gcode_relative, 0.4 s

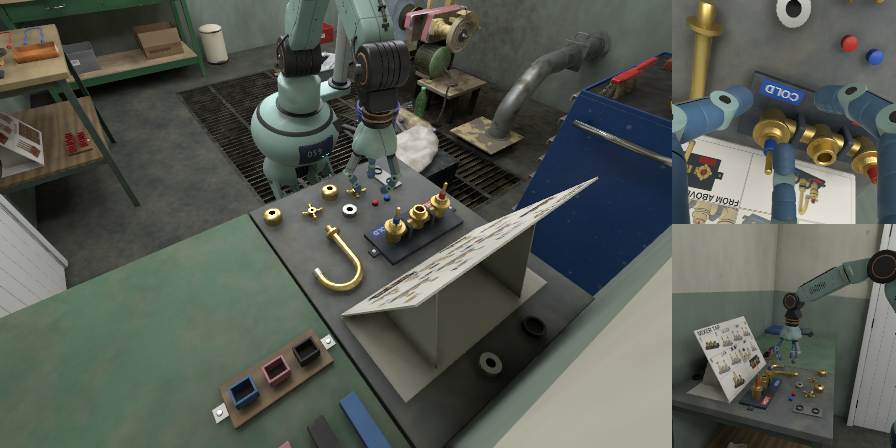R 498 -132 141, 1 0 -100, 17 99 0, 50, tips 0 -33 146, 28 16 147, -28 16 147. Base. Camera 920 -522 600, -57 39 -72, 57 82 0

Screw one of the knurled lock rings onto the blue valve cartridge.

G91 G1 X-50.8 Y-8.3 Z-68.6 A0.0 B-0.2 C17.0 S49.7
